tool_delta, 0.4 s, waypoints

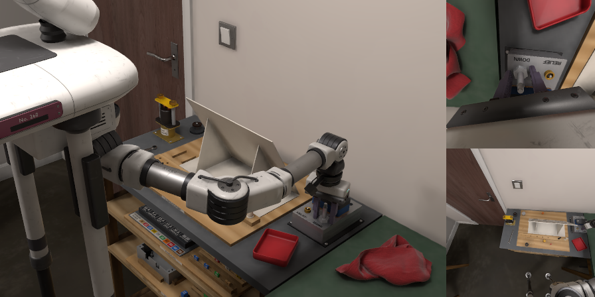R 288 949 1276, 0 100 0, -87 0 49, 36. Base. Camera 1018, 0 50 87, 100 0 0

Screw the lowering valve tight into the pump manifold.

R500500500500500452500 B500500500
